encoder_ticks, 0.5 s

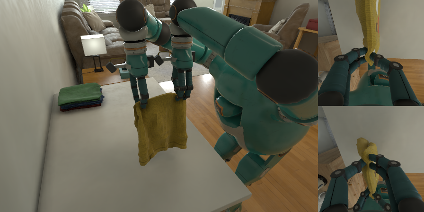R joints 142 32 -74 57 -67 104 -26, 536 43 249, -2 9 -100, -5 -99 -9, 3, tips 0 -19 144, 12 1 146, -12 0 146. L joints 147 52 -75 99 -59 106 -10, 412 49 250, 4 10 -99, -6 -99 -10, 2, tips 0 4 144, 12 -15 147, -12 -15 147. Torso joints 367. Base. Camera 663 508 555, -31 -77 -56, -93 37 0
3668,2410,1204,2695,1286,3235,1755,3,0,-19,144,12,1,146,-12,0,146,3720,2635,1197,3173,1382,3249,1930,2,0,4,144,12,-15,147,-12,-15,147,367,0,0,2048

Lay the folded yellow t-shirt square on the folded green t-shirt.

3665,2428,1205,2715,1289,3228,1789,0,0,0,136,12,-13,138,-12,-15,138,3719,2629,1200,3166,1378,3259,1900,0,0,-16,133,12,4,139,-12,3,139,367,0,0,2048
